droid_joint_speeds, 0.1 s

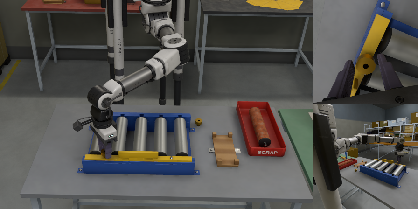R joints -3 95 99 68 82 83 6, 786 -324 98, 0 0 -100, -94 -33 0, 39. Torso joints 655. Base. Camera 1815 -417 989, -80 22 -56, 25 97 1

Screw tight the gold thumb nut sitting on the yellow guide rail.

[0.01, 0.05, 0.07, 0.00, -0.07, -0.04, -2.12, 0.65, 0.001, 0.000, 0.000, 0.00]
